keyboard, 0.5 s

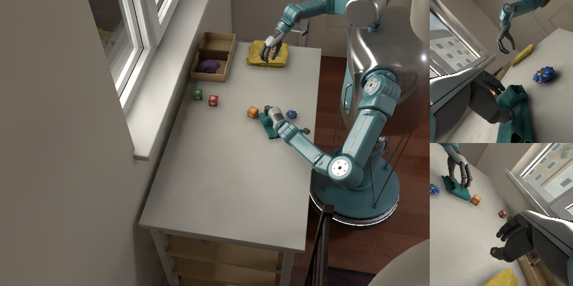R 176 1309 1584, -15 98 -10, -81 -18 -56, 26, tips 15 26 124, 21 67 125, 4 68 126. L 162 1385 1269, -18 86 48, 31 51 -80, 51, tips 15 -13 124, 21 -78 126, 4 -80 126. Base. Camera 1423, -4 77 64, 100 6 0

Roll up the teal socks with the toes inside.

L> r26 s3 k16 l6 z10 thumb 0 -3 1 index 0 -1 1
